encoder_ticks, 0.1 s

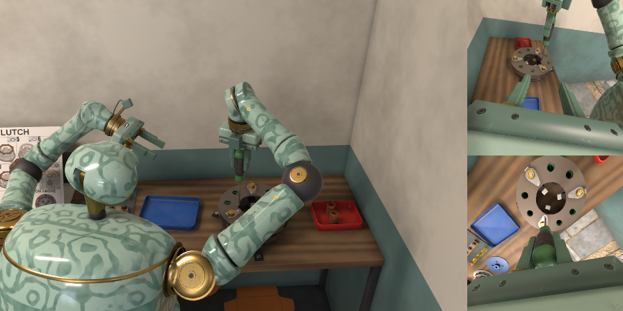R joints 153 43 -106 93 -105 131 12, 506 -243 273, 2 0 -100, -17 -99 0, 29. L joints 96 35 -46 108 -90 78 142, 494 9 285, 0 -91 -42, -100 0 0, 52. Torso joints 169. Base. Camera -515 -482 991, 81 21 -55, 26 -97 2
3785,2541,842,3109,852,3534,2182,29,3144,2442,1521,3279,1022,2931,3663,52,169,0,0,2048

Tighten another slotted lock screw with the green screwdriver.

3795,2541,826,3107,874,3514,1880,0,3144,2442,1521,3279,1022,2931,3663,52,169,0,0,2048
